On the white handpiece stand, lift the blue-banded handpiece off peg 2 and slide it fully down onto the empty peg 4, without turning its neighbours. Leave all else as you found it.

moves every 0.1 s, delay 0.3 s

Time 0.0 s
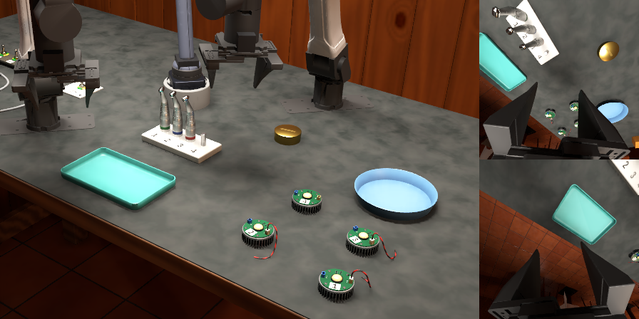C530 R432622506500600503597500524075 L505622531501600502597499523075

hold
R502500503500496501500 L504501497500498500500
R504499508501490502500 L511501493500495500500
R510499515501480503500 L521501487500491500500
R516499522501470504500 L532501480500486500500
R522500526501463504500 L540499477499484501500
R525501527501459504500 L544498477499483501500
R526503527501458505500 L541497482499485501500
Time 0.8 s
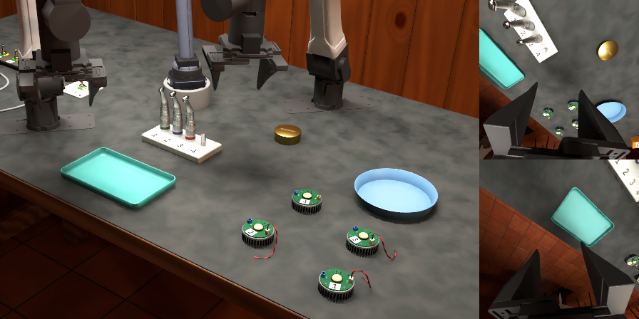C530 R433622508498600503594501533075 L508623529501600502596498527075

R525504527502458507460 L532496488499488501500
R526504527502458507460 L520496494
R526505527502458507463 L511497498499497501500
R527504527501458507500
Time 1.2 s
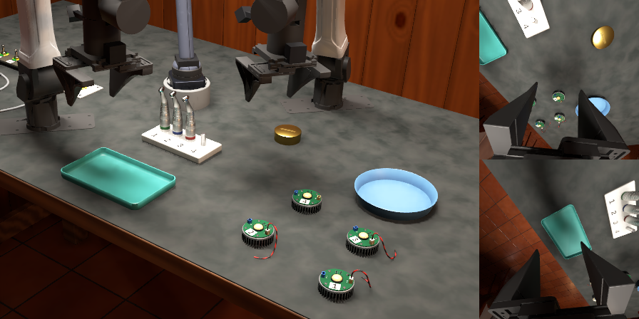C530 R442623516493600502571504571075 L521623521501600503589498545075

R528502526500458506500
R530500525500458505500 L500498501
R530499525499459505500
R532500526499458505500
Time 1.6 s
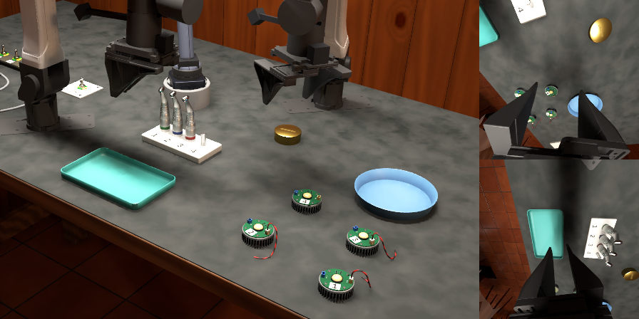C530 R451624525487599497529506596027 L526623520501600502586498551075

R533502528498458505500
R532503529499458505500
R530503530498458505500
R527503527498462505500
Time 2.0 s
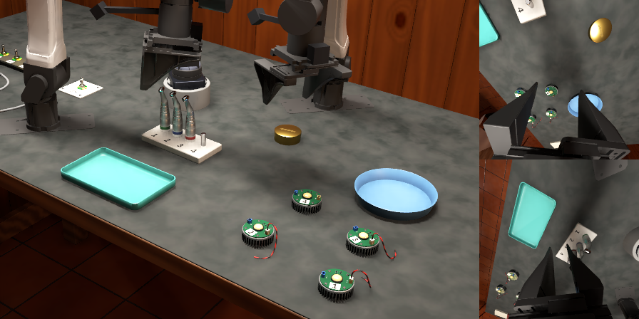C530 R461624534485598490480507598027 L526623520501600502586498551075

R523502524498467504500
R518501518499475503500
R513500512499482502500
R510500507499489501500
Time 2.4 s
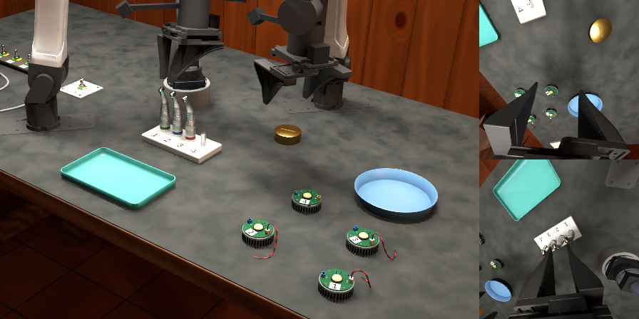C530 R470626544486597481437506577027 L526623520501600502586498551075

hold
hold
hold
hold
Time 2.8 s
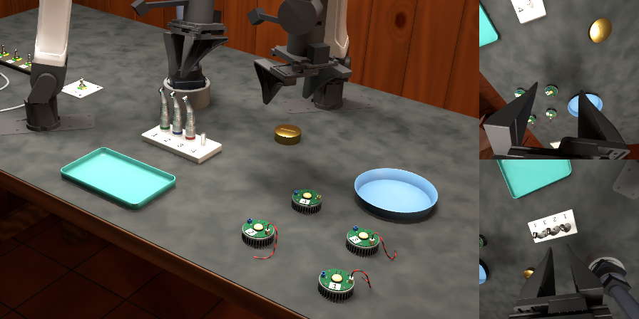C530 R473626548488597477421504561027 L526623520501600502586498551075

R504502494501498502500
R505507489502498505500
R505519487503497508500
R503531487504497510500
R500537489503498508500
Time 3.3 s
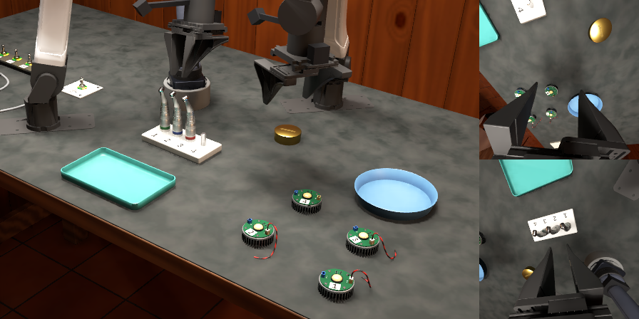C530 R474626548487597477420503559027 L526623520501600502586498551075

R495538490503498506500
R493530490501499503500
R493521490500499500500
R495514492
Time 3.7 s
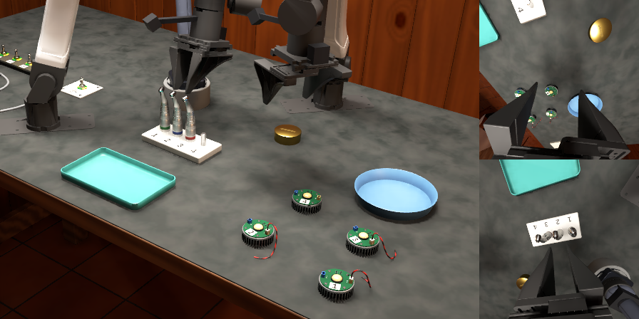C530 R475634544480596479418495557027 L526623520501600502586498551075

R496509494
hold
hold
hold
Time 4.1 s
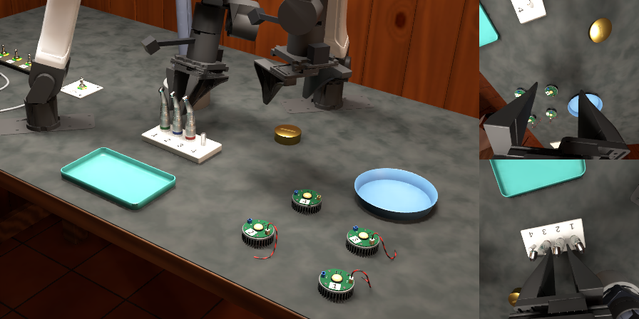C530 R473642542478595480417492556027 L526623520501600502586498551075

R501499501500500500494
R502500504
R502500504500501500494
hold
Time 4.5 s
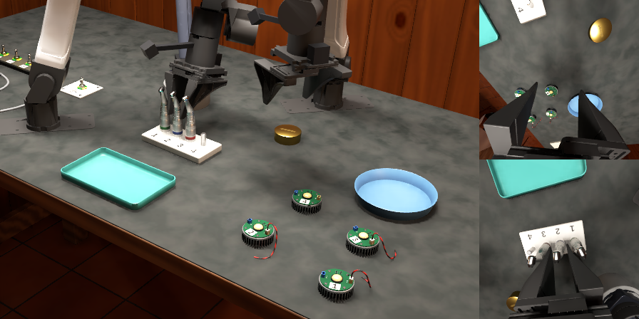C530 R473643541478595480417492556027 L526623520501600502586498551075

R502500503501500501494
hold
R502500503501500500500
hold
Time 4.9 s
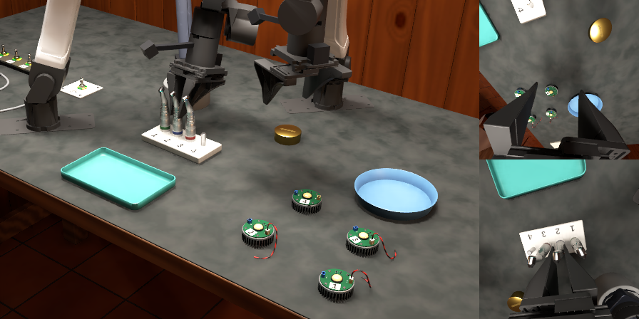C530 R473643542477595480418492556017 L526623520501600502586498551075

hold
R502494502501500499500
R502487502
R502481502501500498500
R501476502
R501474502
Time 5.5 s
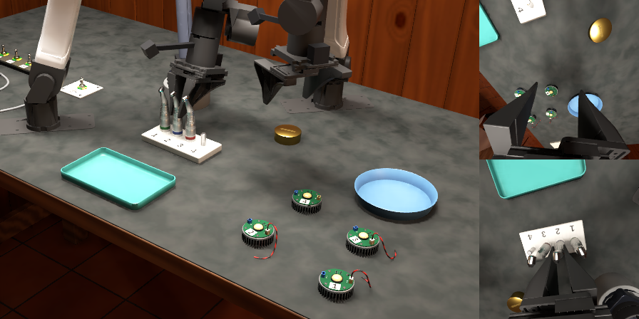C530 R473643542477595480418492556016 L526623520501600502586498551075

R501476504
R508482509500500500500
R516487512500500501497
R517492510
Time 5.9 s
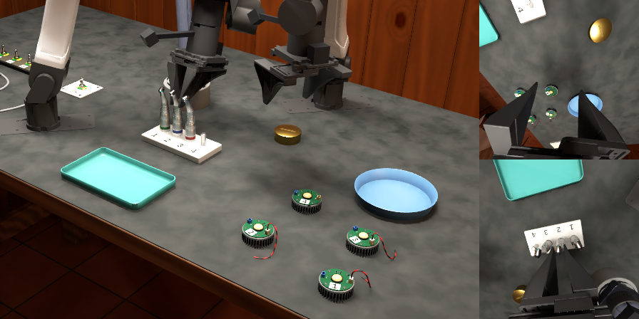C530 R473637542478595480418492556012 L526623520501600502586498551075

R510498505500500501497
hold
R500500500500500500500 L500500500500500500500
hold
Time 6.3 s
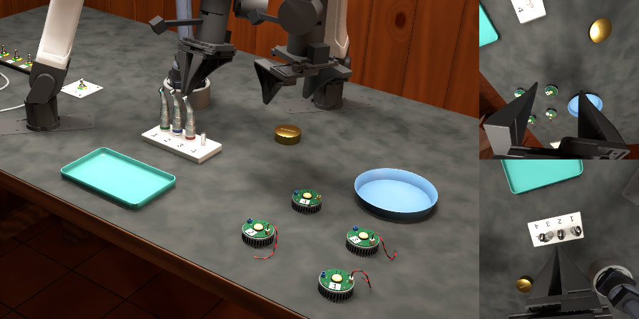C530 R477633544478596480418493556000 L526623520501600502586498551075

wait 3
R500500501500500500528
R502498503
R504498506
R507501511
R508506513500500499500
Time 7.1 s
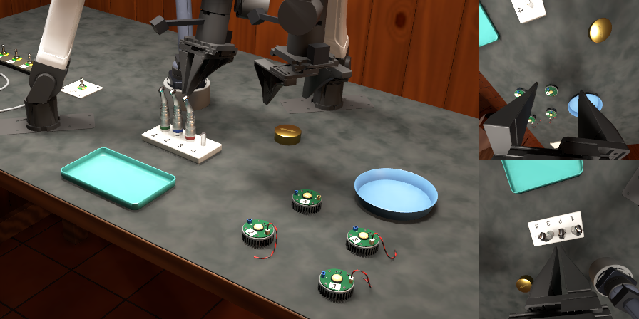C530 R478633544478596480418493556018 L526623520501600502586498551075

R501514509
R494519502501500499500
R487522494
R485518489500500500500
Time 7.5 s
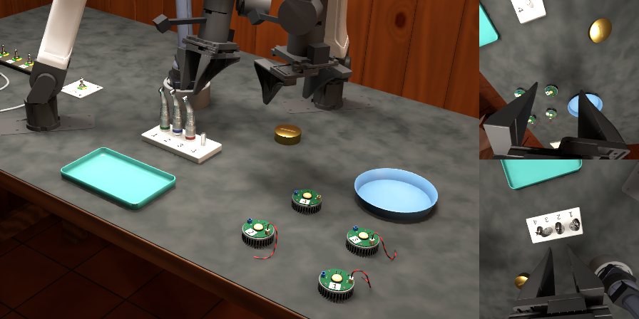C530 R479633547479596480418493556028 L526623520501600502586498551075

R488513487
R491510488
R494507491
R496505493
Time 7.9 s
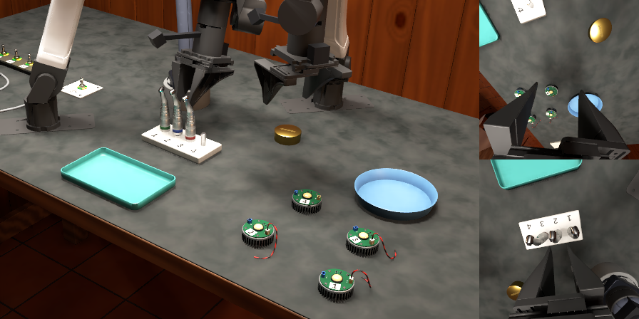C530 R476640545478595480418492556028 L526623520501600502586498551075

hold
hold
hold
R498499495499499499494
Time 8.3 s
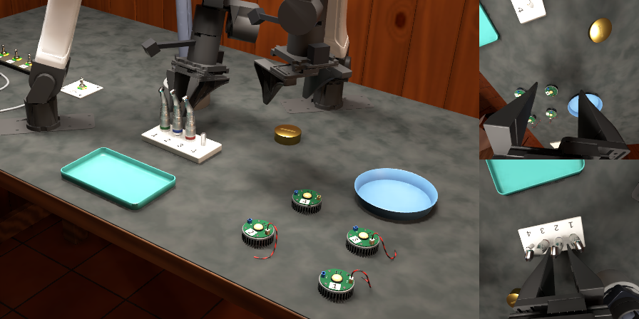C530 R474643543478596480418493557028 L526623520501600502586498551075

R497499493
R498499493499500499494
hold
R498498496499500499494
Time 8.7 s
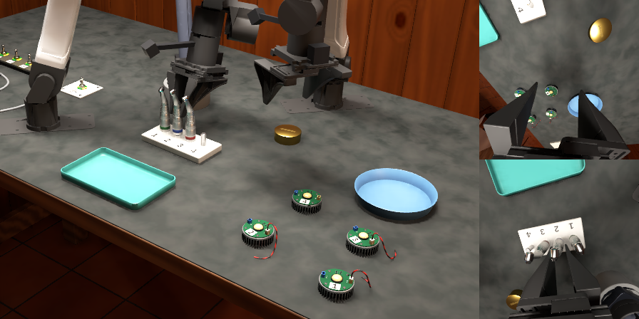C530 R473643542478596480418493556022 L526623520501600502586498551075

hold
hold
R500493496
R501487497499500499500
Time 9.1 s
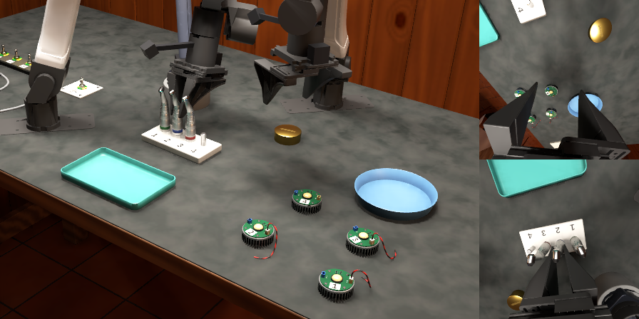C530 R473643542479596480417493556017 L526623520501600502586498551075

R501481497
R501476497
R501473497
R501474499
R507479506500500499500
R515486512500500500500
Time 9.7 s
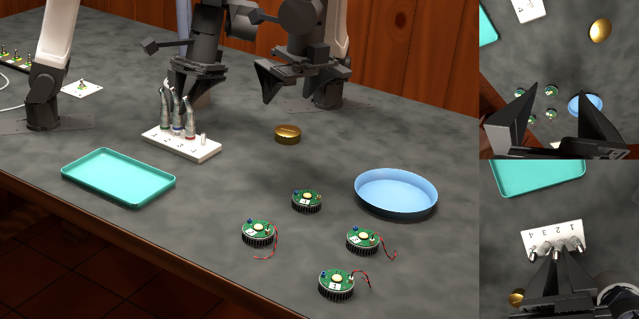C530 R473641542478595480418493556017 L526623520501600502586498551075

R527490506
R535494495499499501500
R536496479499500499500
R530499469499500498500
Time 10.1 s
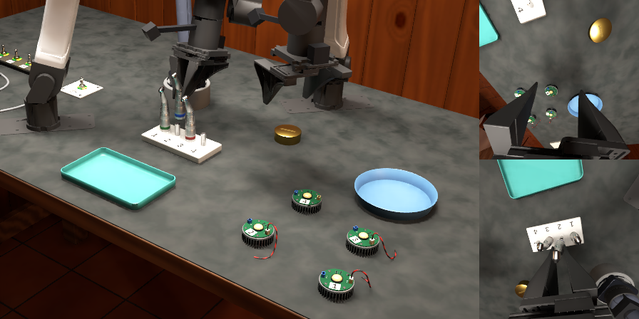C530 R475634543479596480418494556017 L526623520501600502586498551075

R514502465499500500500
R500506469499500504500
R496506479499499503500
R497504487499499500500
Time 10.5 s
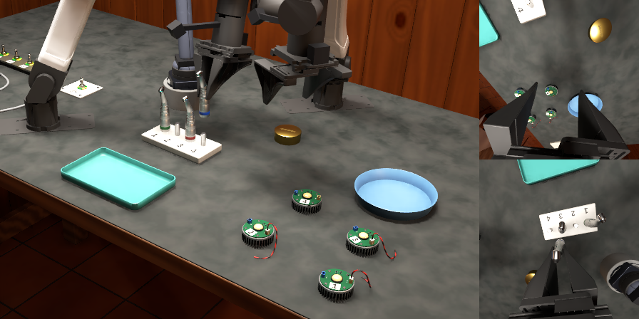C530 R487633540481596480417495556017 L526623520501600502586498551075

hold
hold
hold
hold
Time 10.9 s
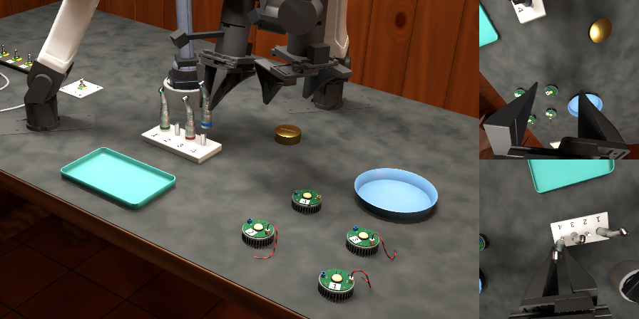C530 R487635532479596480417494556017 L526623520501600502586498551075

hold
R497497498498501499500
R497498500
R497499500
R498500499
R498504499499500500500
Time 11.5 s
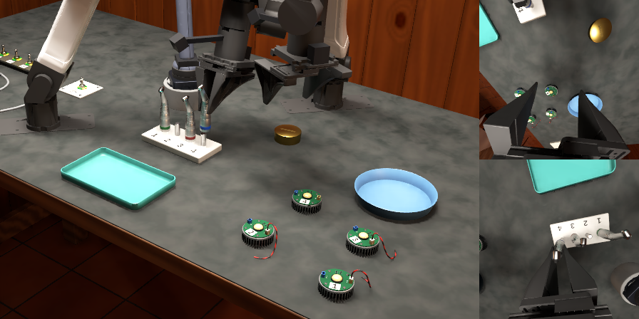C530 R487636532479596480417493556017 L526623520501600502586498551075

R497507499499500501500
R498508500
R499508499499500501500
R498507499
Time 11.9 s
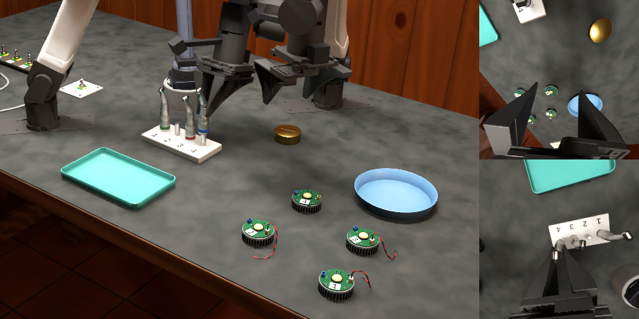C530 R486638532478596480418493556017 L526623520501600502586498551075

hold
hold
hold
R501506500501500501500
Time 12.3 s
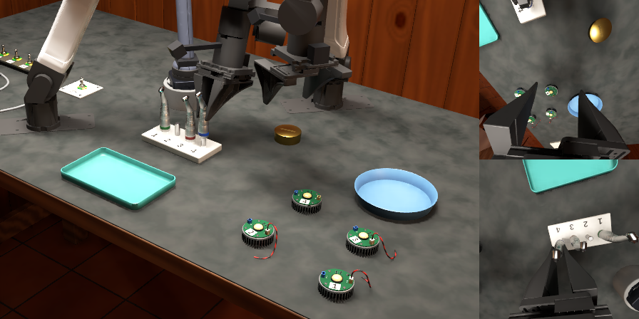C530 R486640533478596480418493556017 L526623520501600502586498551075

R503509501502500501500
R502514503503499501500
R501517503503500501500
R501516503503500501500
hold
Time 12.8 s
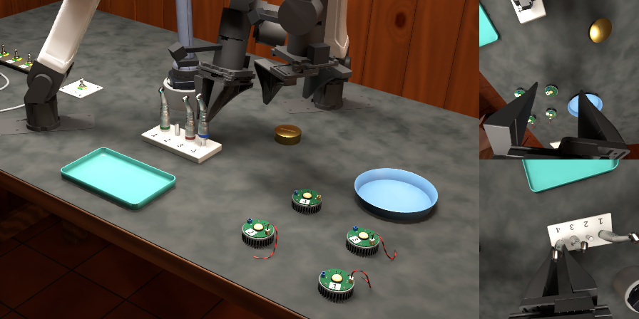C530 R486641532477595481418492556017 L526623520501600502586498551075

R500511503
hold
R500511503
hold
L502500499
L509501497500497500500
R500512503 L518501493500493500500
R501516503 L532500490499489500500
R501521504504500501500 L541500489499486501500
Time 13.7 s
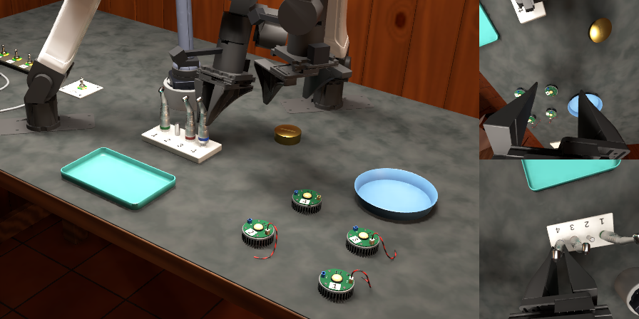C530 R486642533477596481418492556017 L526623520501600502586498551075

R501525505505501500500 L538499492499487501500
R502528507506501500500 L528498495499490501500
R503528508507501500500 L515497499
R503527508
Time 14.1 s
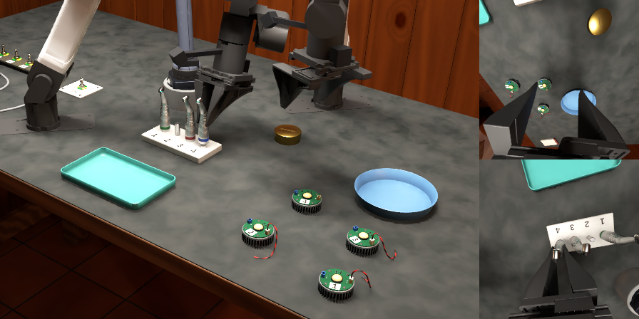C530 R486643533478596481418492556017 L535623517501600502580498560075

hold
R503527508 L501498500
hold
hold
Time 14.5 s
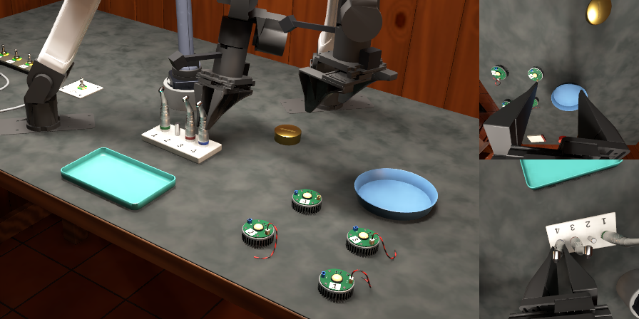C530 R486645533478596482418492556017 L542623516501600503574498567075

R499515503504500501490
R496504498501500501511
R495502497500500501500
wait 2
R502498500
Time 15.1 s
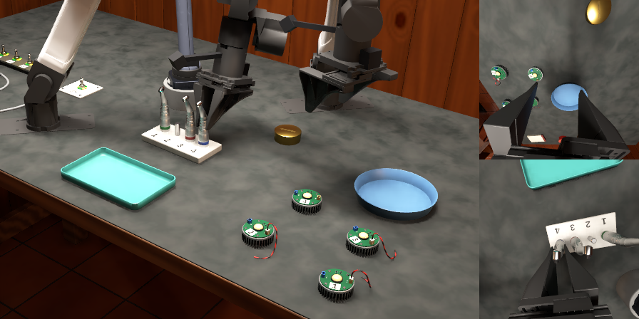C530 R486644532478596481418492556028 L542623516501600503574498567075

R504492502
R507484505
R510475509500501498500
R513470514500501497500
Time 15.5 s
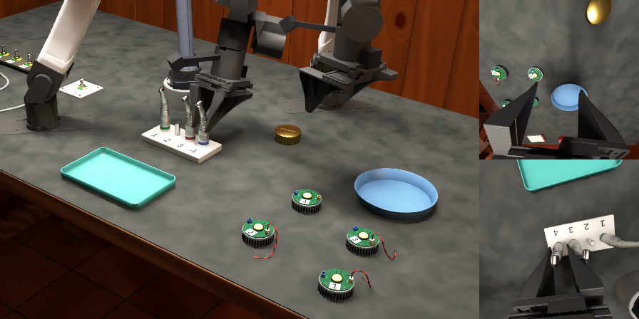C530 R485645532476595481418490556028 L542623516501600503574498567075

R517466517500500492500
R519465518500500486540
R516470515499500485540
R510474512499500487538
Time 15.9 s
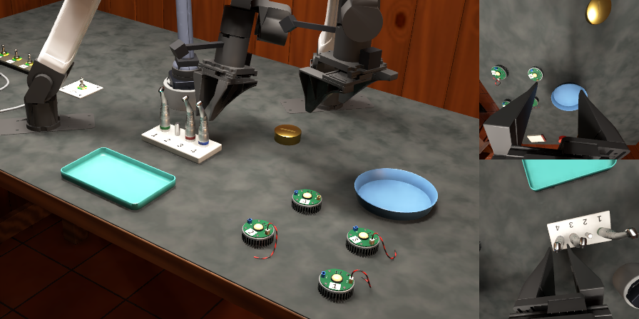C530 R487638534478596481418493557028 L542623516501600503574498567075

R506481508500500490500
hold
R504491503
hold
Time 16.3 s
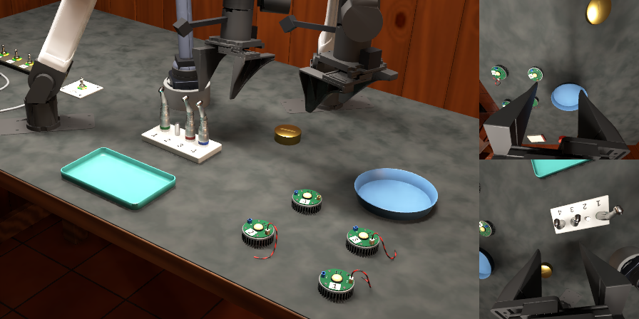C530 R492630539490598481417503556075 L542623516501600503574498567075

hold
hold
hold
hold
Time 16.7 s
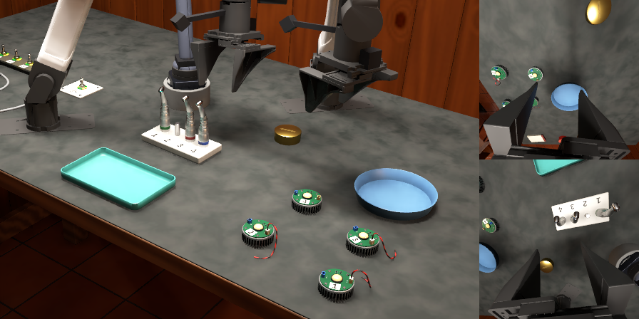C530 R492628540493598481418505556075 L542623516501600503574498567075

hold
hold
hold
hold
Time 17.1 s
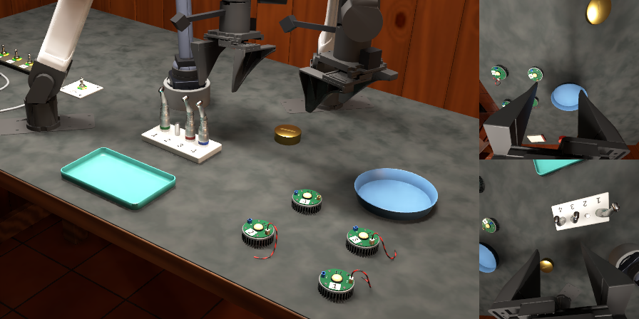C530 R492628540494598481418506556075 L542623516501600503574498567075

hold
hold
hold
hold
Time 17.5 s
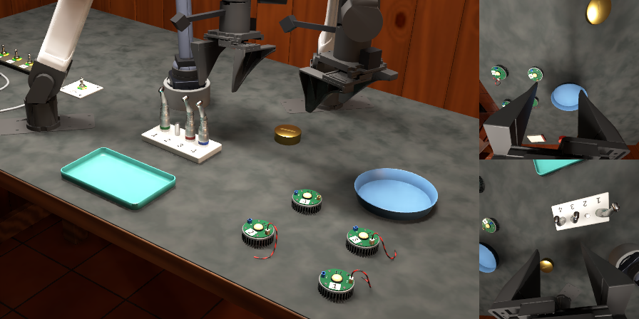C530 R492628540494598481417506556075 L542623516501600503574498567075

done
